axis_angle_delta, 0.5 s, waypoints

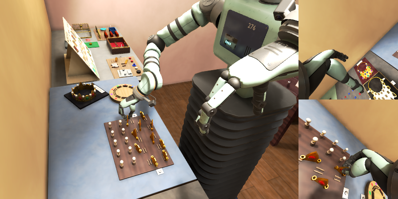R 444 -109 44, 0 0 -100, 96 -26 0, 0, tips 13 32 105, 20 45 105, 6 45 106. L 420 373 462, 0 0 -100, -100 0 0, 81, tips 13 10 103, 18 -89 104, 3 -90 105. Base. Camera 615 533 651, -31 -73 -61, -94 34 6

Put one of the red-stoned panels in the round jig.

right position: -0.1 -0.2 1.2; rotation: -0.10 -0.93 -0.34 0.6; gripper: 0.0; thumb: 0.1 0.8 -0.2; index: -0.1 -0.3 -0.1; middle: 0.0 -0.3 -0.1
left position: 0.0 0.0 0.0; rotation: -0.04 1.00 -0.08 0.1
base: 0.0 0.0 0.0
